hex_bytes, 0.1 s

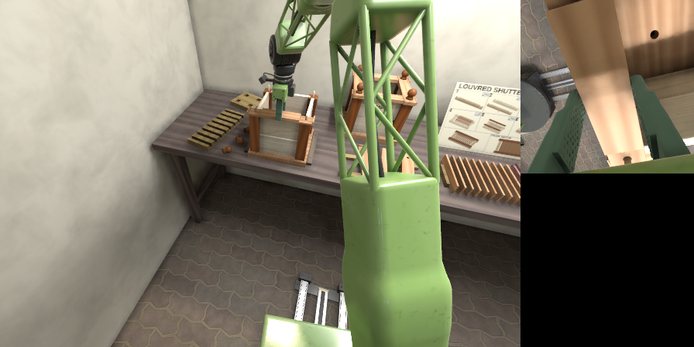R 78 506 812, 0 100 0, 29 0 96, 46. Base. Camera 724, 0 71 70, 100 0 0

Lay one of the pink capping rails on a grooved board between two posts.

801801807800800800B0C800800800
